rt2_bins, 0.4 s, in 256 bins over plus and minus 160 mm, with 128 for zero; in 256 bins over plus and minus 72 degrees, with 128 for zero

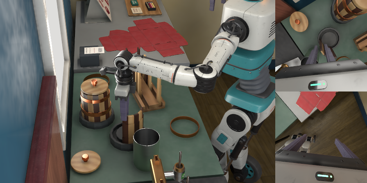R 381 -318 321, 0 0 -100, 0 -100 0, 128. L 263 655 179, 0 0 -100, 48 -88 0, 30. Base. Camera -516 1555 1130, 51 -64 -57, -78 -62 0

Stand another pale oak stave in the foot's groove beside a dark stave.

0 128 128 128 128 128 128 0 142 101 148 128 128 120 195 128 128 128
